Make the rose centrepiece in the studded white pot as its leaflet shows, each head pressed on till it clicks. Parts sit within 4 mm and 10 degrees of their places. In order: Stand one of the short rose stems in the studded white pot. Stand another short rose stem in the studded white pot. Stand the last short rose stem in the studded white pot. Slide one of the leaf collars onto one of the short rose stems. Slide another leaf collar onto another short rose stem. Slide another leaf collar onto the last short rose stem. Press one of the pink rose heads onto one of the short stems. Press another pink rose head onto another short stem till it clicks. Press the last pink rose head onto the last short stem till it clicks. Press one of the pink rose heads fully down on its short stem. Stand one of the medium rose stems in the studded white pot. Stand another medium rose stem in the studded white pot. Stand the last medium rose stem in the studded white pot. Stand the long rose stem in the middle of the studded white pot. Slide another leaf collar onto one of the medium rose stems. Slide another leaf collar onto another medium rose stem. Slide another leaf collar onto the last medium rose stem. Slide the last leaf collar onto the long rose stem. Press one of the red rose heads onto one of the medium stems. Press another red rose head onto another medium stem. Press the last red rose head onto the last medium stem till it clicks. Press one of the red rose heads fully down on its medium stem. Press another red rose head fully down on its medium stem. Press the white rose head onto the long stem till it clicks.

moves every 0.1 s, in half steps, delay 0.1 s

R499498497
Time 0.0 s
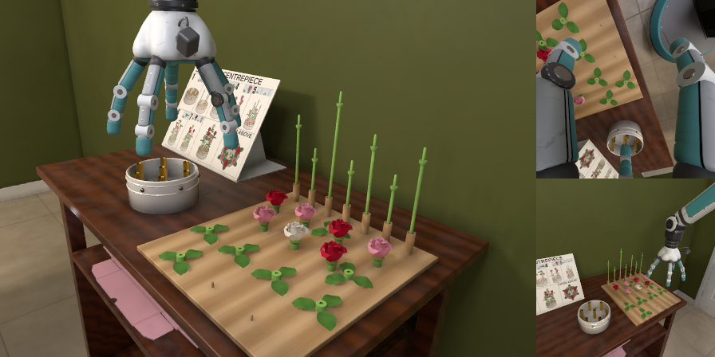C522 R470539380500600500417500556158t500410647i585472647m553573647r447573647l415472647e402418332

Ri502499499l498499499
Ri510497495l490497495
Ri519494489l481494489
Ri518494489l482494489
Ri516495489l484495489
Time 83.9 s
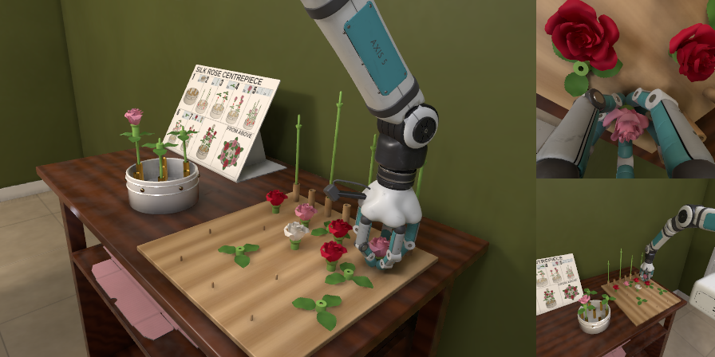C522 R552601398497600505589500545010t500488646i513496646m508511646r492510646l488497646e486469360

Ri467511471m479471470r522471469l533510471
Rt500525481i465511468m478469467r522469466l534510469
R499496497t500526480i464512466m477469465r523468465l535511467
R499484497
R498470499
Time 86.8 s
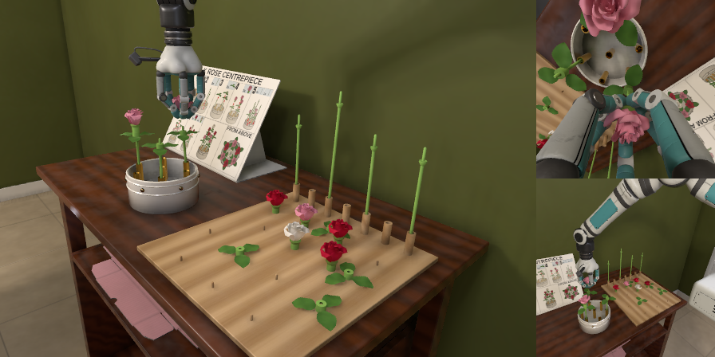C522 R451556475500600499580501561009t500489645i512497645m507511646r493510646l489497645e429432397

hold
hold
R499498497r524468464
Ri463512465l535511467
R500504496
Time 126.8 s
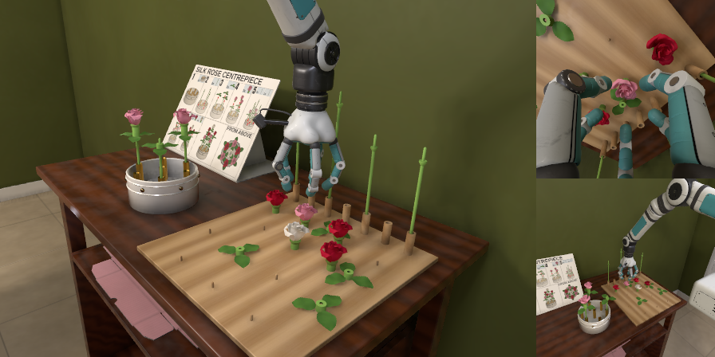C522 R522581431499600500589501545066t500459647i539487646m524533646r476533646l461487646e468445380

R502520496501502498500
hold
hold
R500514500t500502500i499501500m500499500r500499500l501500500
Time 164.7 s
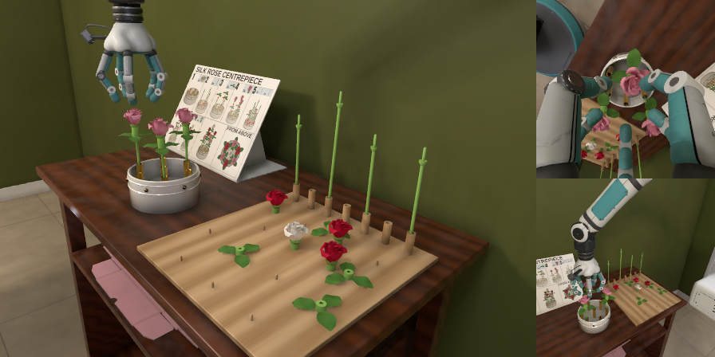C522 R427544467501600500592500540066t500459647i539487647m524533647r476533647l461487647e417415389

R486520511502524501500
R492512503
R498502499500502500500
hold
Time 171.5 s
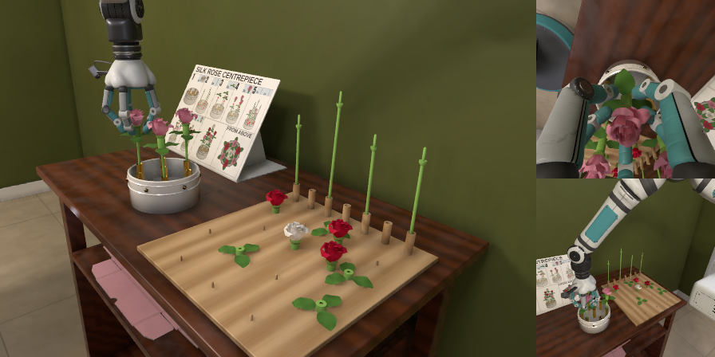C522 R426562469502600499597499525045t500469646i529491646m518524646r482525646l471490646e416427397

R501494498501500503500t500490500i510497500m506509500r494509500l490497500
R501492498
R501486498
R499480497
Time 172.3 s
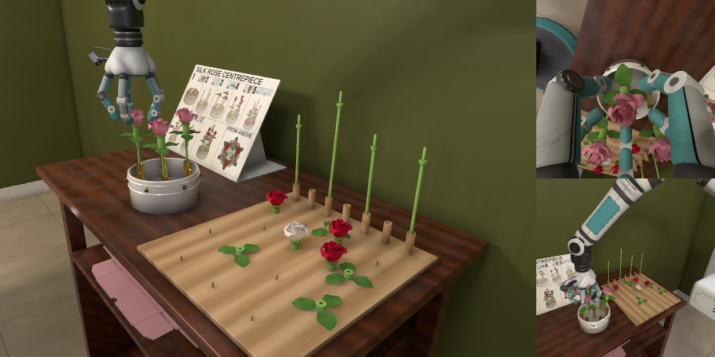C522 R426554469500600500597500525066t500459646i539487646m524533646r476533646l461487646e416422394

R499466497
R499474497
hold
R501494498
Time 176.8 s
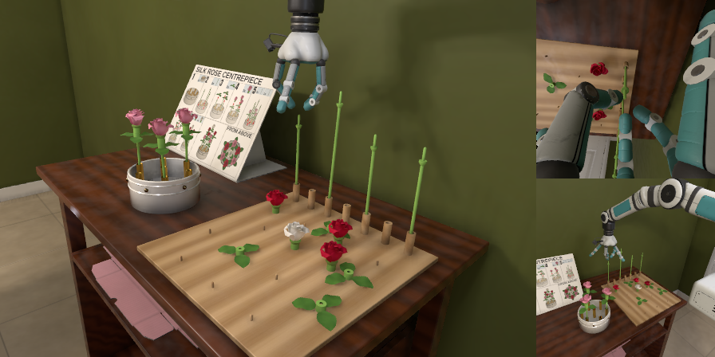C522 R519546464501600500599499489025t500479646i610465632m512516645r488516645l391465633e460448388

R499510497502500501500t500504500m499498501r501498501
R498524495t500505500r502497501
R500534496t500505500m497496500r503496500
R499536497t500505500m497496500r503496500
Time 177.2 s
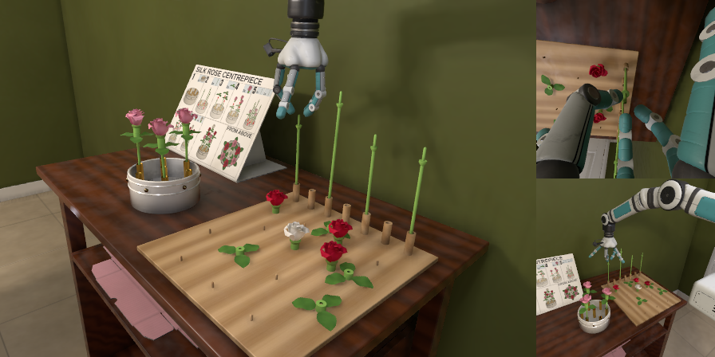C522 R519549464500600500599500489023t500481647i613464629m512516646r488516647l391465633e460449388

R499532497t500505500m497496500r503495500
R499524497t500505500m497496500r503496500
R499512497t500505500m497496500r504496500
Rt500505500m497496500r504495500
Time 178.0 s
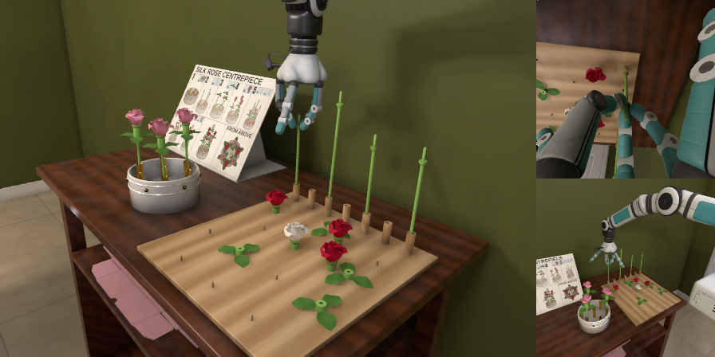C522 R519556464500600500599500489010t500488647i610464631m508511647r492510647l392465634e461454389

Rt500506496i494502505l505502504
R499494497i494502505l503501502
R499478497i494502504
R499458497i494502504
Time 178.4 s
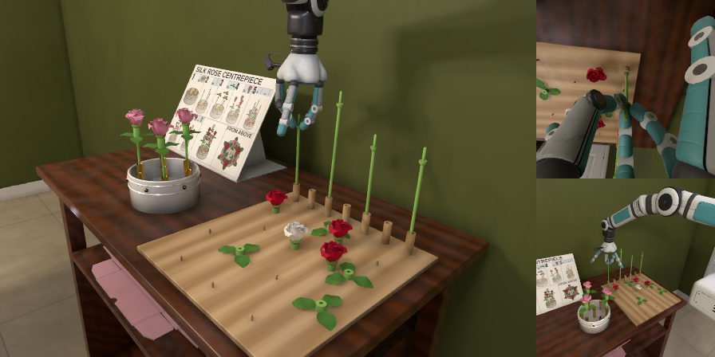C522 R519556464499600500599501489010t500488646i603467637m508511647r492510647l401468641e461454389

R500442496i494502504l498499499
R497432496i493502504r503495497
R475428502i493502504
R447426508
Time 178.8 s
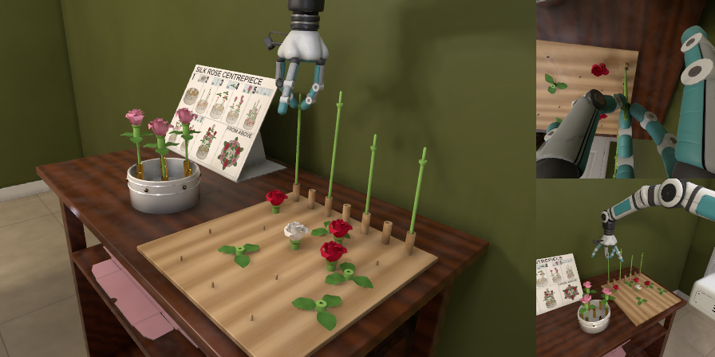C522 R517541465500600500599500489010t500488646i594469643m508511647r492510647l401468640e458443388

R421420514500498500500i495502502
R404416517
R397418518500498500500
R397420518
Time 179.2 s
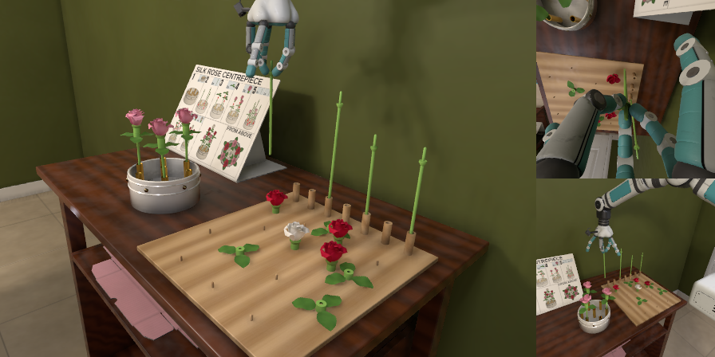C522 R497524469500600501600500491010t500488646i589471645m508511647r492510647l400467640e447426386

R397422518499498502500
R396424520499496502500
R393424521
R391426520500498500500
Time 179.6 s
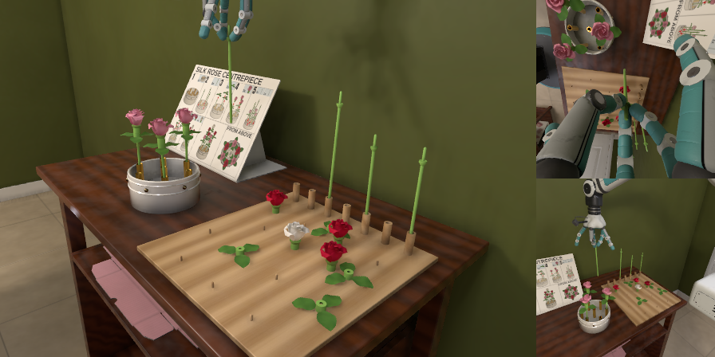C522 R476509473500600500600500493010t500488646i589471645m508511647r492510647l400467640e437417384

R387436520500498500500
R384456521499496502500
R389500521
R398546519499498502500
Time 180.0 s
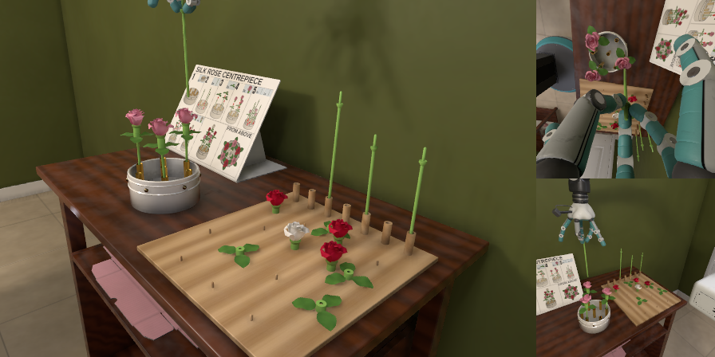C522 R448499479500600500600500495010t500488646i589471645m508511647r492510647l400467640e423410383

R428588513
R460612505
R485616499
R495606496
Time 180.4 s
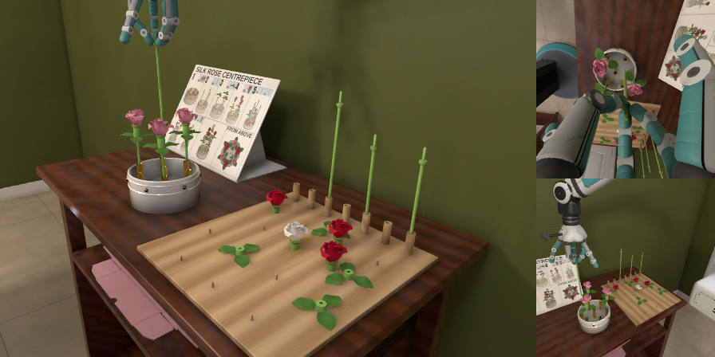C522 R437519481500600499600500495010t500488646i589471645m508511647r492510647l400467640e420415388

R498578495
R500550496
R499522497
R500506496
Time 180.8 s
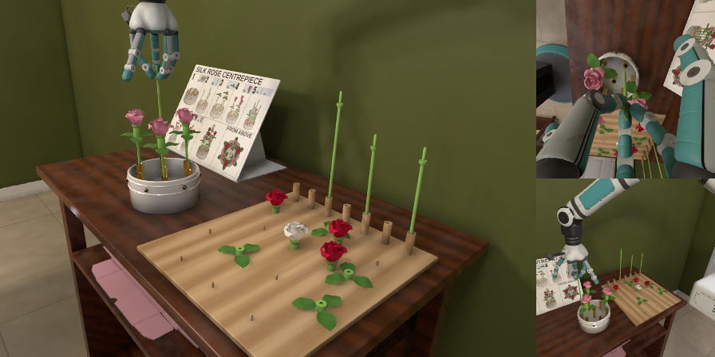C522 R437535481500600500600500495010t500488646i589471645m508511647r492510647l400467640e421422393

hold
hold
R492504498
R485512499t500506497m497495497r504496497l501500500
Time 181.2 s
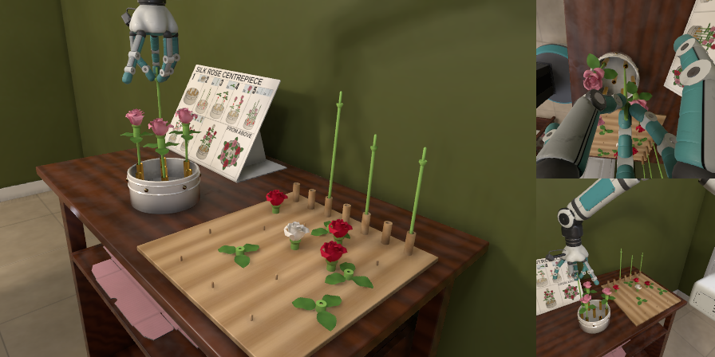C522 R436536481500600500600500495010t500488646i589471645m508511647r492510647l400467640e420422394

R487516499
R496514498l502501501
R500510496l504502503
Rl505502503
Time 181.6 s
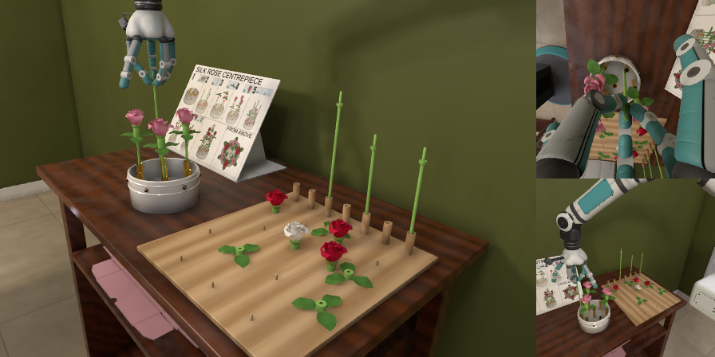C522 R435538482500600500600500495009t500488646i589471645m508510646r493510646l402468641e420423394

hold
Rl501500500
R500506496l501500500
R501500494l502501501
R501492494
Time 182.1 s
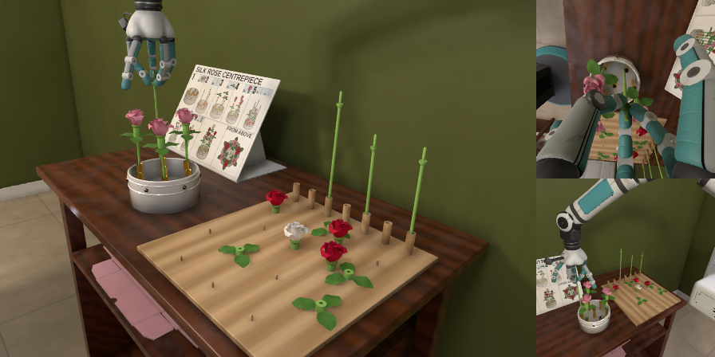C522 R435538482500600500600500495009t500488646i589471645m508510646r493510646l407470643e420423395

R501486494l503501501
R500482496
hold
hold
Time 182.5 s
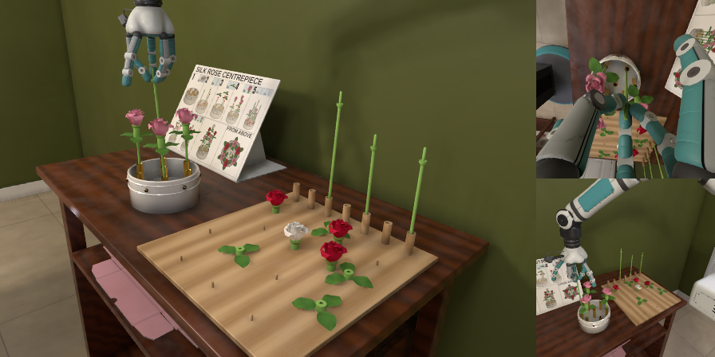C522 R435535481500600500600500495010t500488646i589471645m508510646r492510646l410471645e420422394

hold
R509506495504498506500
R516516494505498513500
R514520493502500510500
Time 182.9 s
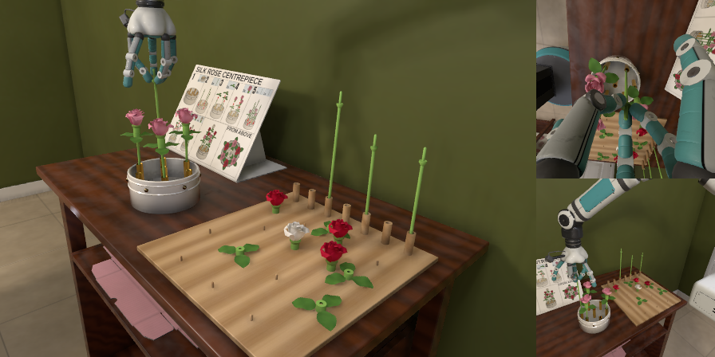C522 R436537481497600501600503496010t500488646i589471645m508510646r492510646l410471645e421422393

R504520495
R499512497
hold
hold
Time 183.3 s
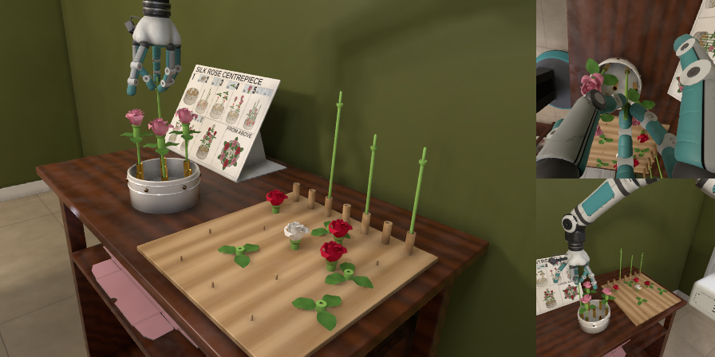C522 R437541481494600502600506496010t500488646i589471645m508510646r492510646l410471645e423424395

hold
R502514496
R499532497
R498544499
R497546501498500499500
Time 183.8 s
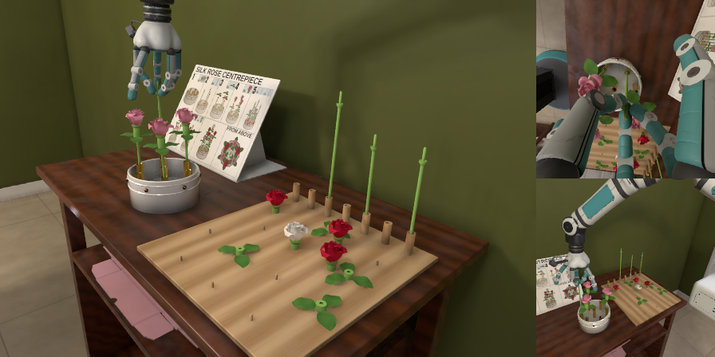C522 R437544481494600502600506496010t500488646i589471645m508510646r492510646l410471645e423426396

R499536502
R500524500498500499500
R499512497
Rr502497499l501500501
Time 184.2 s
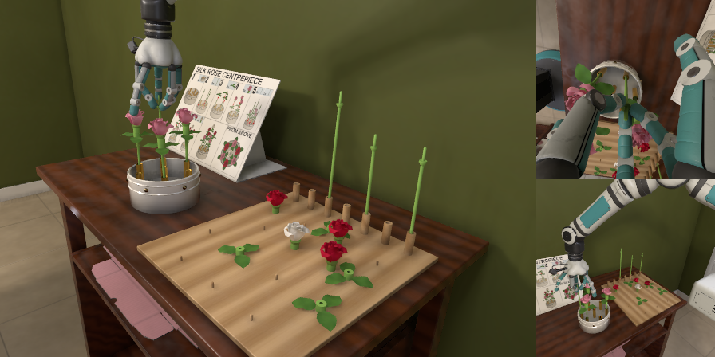C522 R437552482494600500600506496009t500488646i589471645m508510646r493510646l410471645e423433399

hold
Rr502497498
Rm498499499r502498498
Rt500501500m499500500r501499500
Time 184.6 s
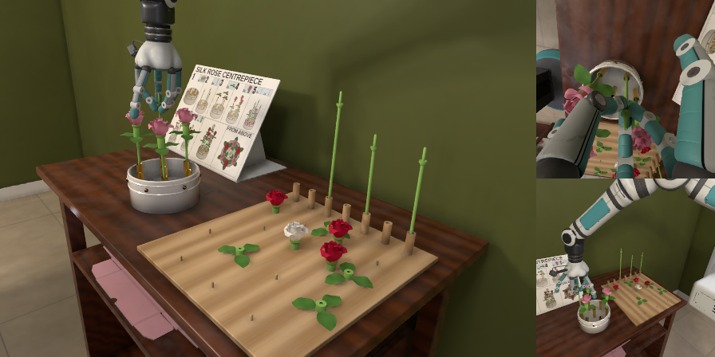C522 R436553482494600500600506496004t500491645i589471645m507508645r494508646l411471645e423433399

R501494498t500499500m501500500r500501500l499500499
Rm501501500r499501500
Rt500499500r499501500
Rt500499500m501501500r499502500
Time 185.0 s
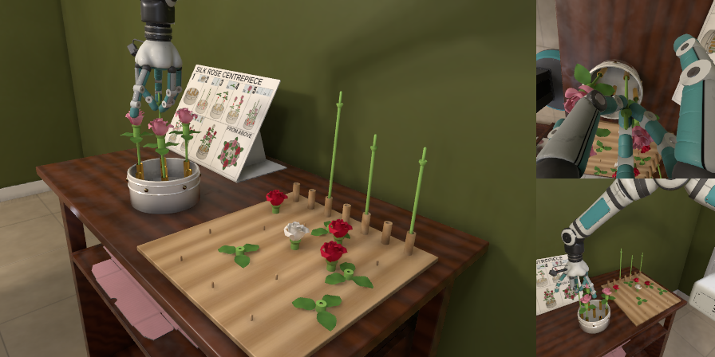C522 R437553482494600500600506496006t500490645i589471645m508509645r493509645l410471645e423433399

Rt500496500i502499499m502503500r498503500l498499499
Rt500495500i508497496m502503500r498504500l492497496
R500490496t500496501i510497495m502503501r498503501l490497495
R500478496t500494501i515495491m503506501r496505501l486495491
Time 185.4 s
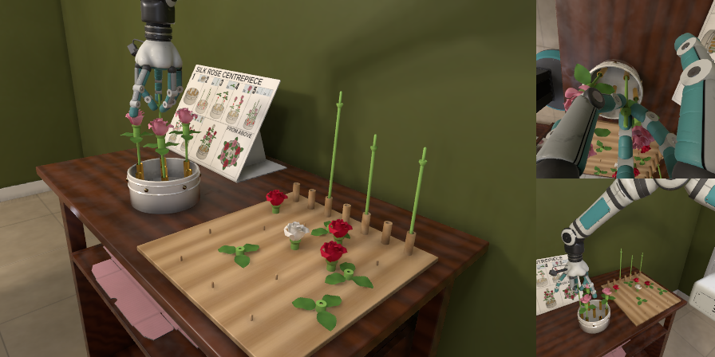C522 R437553482494600500600506496012t500486645i592470644m509511645r492511645l408470643e423433399

R499464497t500492501i514495490m504507501r495506501l487496491
R499452497i511496491l489496491
R511446490500502500500i507498494r498504500l493498494
R531444481500504500500t500498500i504499496r499502500l496499496
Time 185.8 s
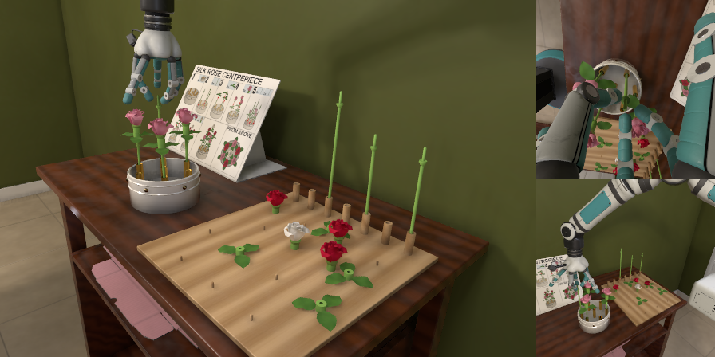C522 R437546482494600500600506496027t500478646i608465633m513517646r487517646l392465634e423429397

R561450469498508499500i503499498
R590460454498514499500l498499498
R607472446498516499500
R610480444499516497500
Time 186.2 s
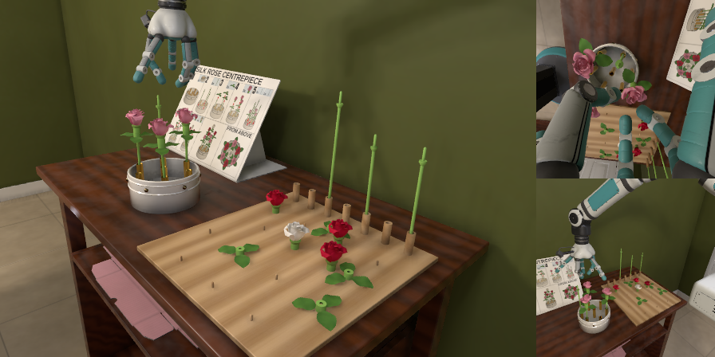C522 R450536476495600500599505489031t500477646i613463629m514518646r486519646l388464630e428421391

R613486443499516497500
R613490443499518497500
R613494443499518497500
R613494443499516497500
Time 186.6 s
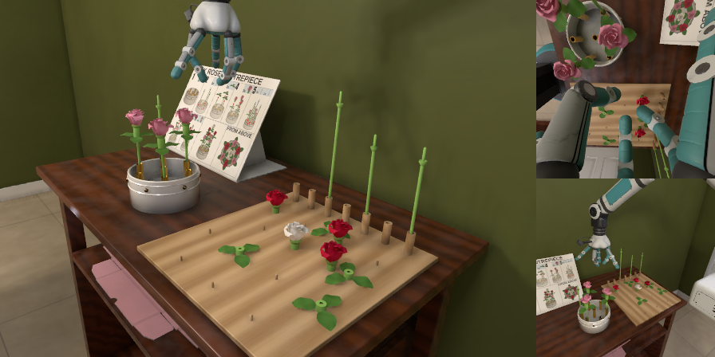C522 R478533462496600500597504475031t500477646i613463629m514519646r486519646l387463629e441418383

R613494443499516497500
R613494443499516497500
R614496441499516497500
R615494443499518497500
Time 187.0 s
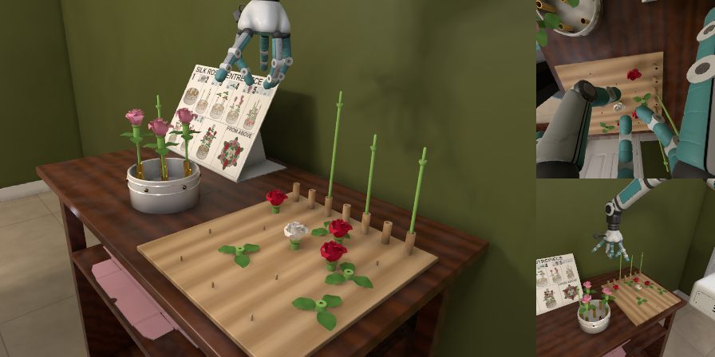C522 R504532450497600500593503463031t500477646i613463629m514519646r486519646l387463629e453421378

R613496443499518497500
R613500443502516496500
R613506443502516496500
R610514444499516497500
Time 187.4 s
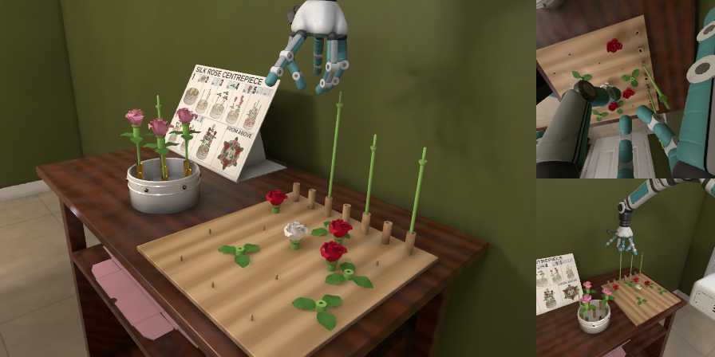C522 R529532438499600500587501451031t500477646i613463629m514519646r486519646l387463629e464428373

R600530447499514497500
R585546456499512497500
R558550470501510498500
R527544484
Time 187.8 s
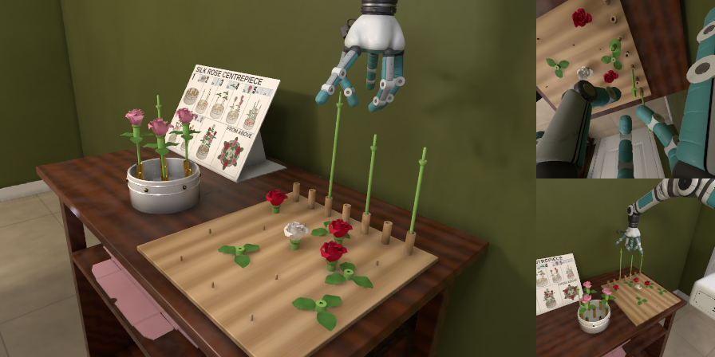C522 R548539428499600500582500443031t500477646i613463629m514519646r486519646l387463629e473439371

R507526494
R499510497
R498500499
hold
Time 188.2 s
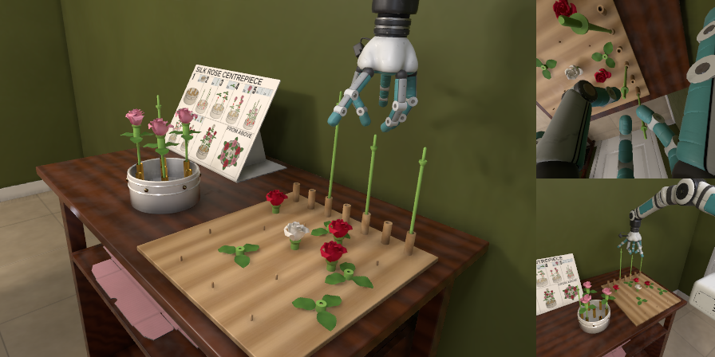C522 R552545427500600500581500441031t500477646i613463629m514519646r486519646l387463629e476445370

hold
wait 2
R496498498
hold
hold
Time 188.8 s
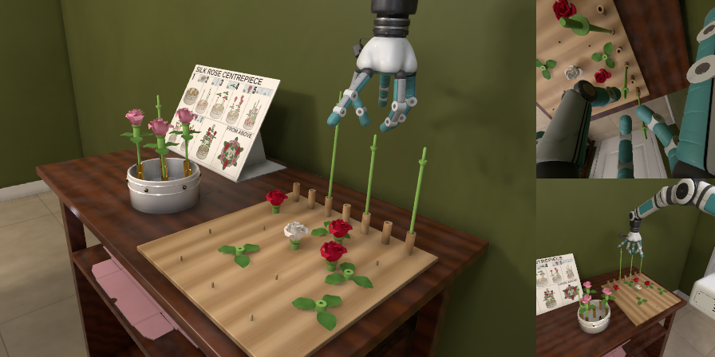C522 R552546427500600500581500441031t500477646i613463629m514519646r486519646l387463629e476445371

R499500497
R500512496t500503500m498497500r502497500
R498524495t500504500m497496500r503496500
R497532496t500504500
R499536497t500504500m497496500r503496500
